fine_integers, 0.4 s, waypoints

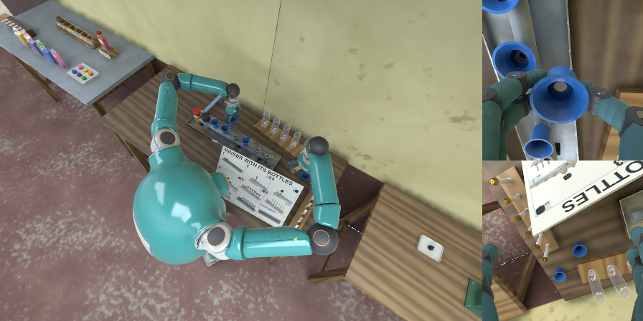R 468 -171 313, 0 0 -100, 0 100 0, 126, tips 0 -75 146, 12 74 147, -12 74 147. L 455 360 132, 1 0 -100, 97 24 1, 28, tips 0 22 145, 12 -23 146, -12 -23 146. Base. Camera 1 -381 1219, 28 39 -88, 84 -54 3
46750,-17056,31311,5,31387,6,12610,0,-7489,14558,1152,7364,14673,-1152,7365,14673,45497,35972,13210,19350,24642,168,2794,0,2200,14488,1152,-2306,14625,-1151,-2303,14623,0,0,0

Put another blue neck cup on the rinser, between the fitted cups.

46741,-17058,31330,7,31380,10,12610,0,-7487,14559,1152,7360,14675,-1152,7360,14675,43400,28541,12679,19370,24634,75,1346,0,1247,14174,1151,-1532,14404,-1152,-1531,14402,-15,2,0
